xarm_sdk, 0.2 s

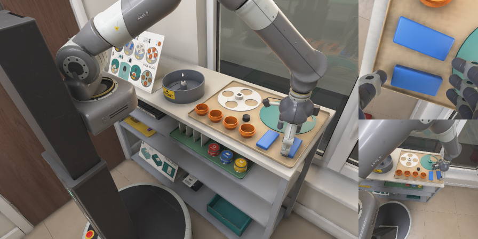R 453 -508 50, 1 0 -100, 96 27 1, 106, tips 0 -66 176, 30 63 178, 0 64 178, -30 63 178. Base. Camera -212 -649 649, 54 56 -63, 66 -75 -9
arm.set_servo_cartesian([453.4, -508.3, 50.1, 179.4, 0.0, 105.9])
arm.set_gripper_position(591)
arm.move_thumb(0.0, -65.5, 176.3)
arm.move_index(30.3, 63.2, 178.3)
arm.move_middle(0.0, 63.6, 178.2)
arm.move_ring(-30.3, 63.4, 178.0)
base.move(0.0, 0.0, 0.0)

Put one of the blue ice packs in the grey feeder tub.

arm.set_servo_cartesian([453.4, -508.5, 32.9, 179.5, 0.3, 105.8])
arm.set_gripper_position(595)
arm.move_thumb(0.0, -65.9, 176.3)
arm.move_index(30.3, 63.3, 178.2)
arm.move_middle(0.0, 64.0, 178.0)
arm.move_ring(-30.3, 63.3, 177.9)
base.move(0.1, 0.0, 0.0)
